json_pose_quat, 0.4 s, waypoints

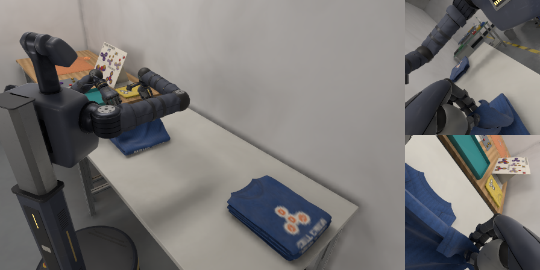R 606 -73 187, 22 -26 -94, 53 84 -11, 3, tips 16 41 123, 21 60 125, 4 58 125, -13 55 122, -28 55 109. L 422 31 187, -6 -33 -94, 48 82 -31, 0, tips 16 -44 122, 19 -60 126, 4 -58 125, -12 -53 122, -27 -55 109. Base. Camera -661 -847 876, 81 27 -52, 35 -94 5
{"right": {"position": [0.606, -0.073, 0.187], "rotation": [0.141, 0.267, 0.949, -0.095], "gripper": 0.003, "thumb": [0.016, 0.041, 0.123], "index": [0.021, 0.060, 0.125], "middle": [0.004, 0.058, 0.125], "ring": [-0.013, 0.055, 0.122], "little": [-0.028, 0.055, 0.109]}, "left": {"position": [0.422, 0.031, 0.187], "rotation": [0.012, 0.248, 0.954, -0.168], "gripper": 0.000, "thumb": [0.016, -0.044, 0.122], "index": [0.019, -0.060, 0.126], "middle": [0.004, -0.058, 0.125], "ring": [-0.012, -0.053, 0.122], "little": [-0.027, -0.055, 0.109]}, "base": [0.000, 0.000, 0.000]}

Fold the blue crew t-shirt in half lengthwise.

{"right": {"position": [0.610, -0.068, 0.182], "rotation": [0.138, 0.266, 0.949, -0.100], "gripper": 0.000, "thumb": [0.019, 0.068, 0.109], "index": [0.020, 0.042, 0.118], "middle": [0.004, 0.048, 0.121], "ring": [-0.012, 0.053, 0.121], "little": [-0.027, 0.055, 0.109]}, "left": {"position": [0.424, 0.037, 0.182], "rotation": [0.009, 0.248, 0.953, -0.173], "thumb": [0.019, -0.069, 0.108], "index": [0.020, -0.040, 0.117], "middle": [0.004, -0.049, 0.121]}}
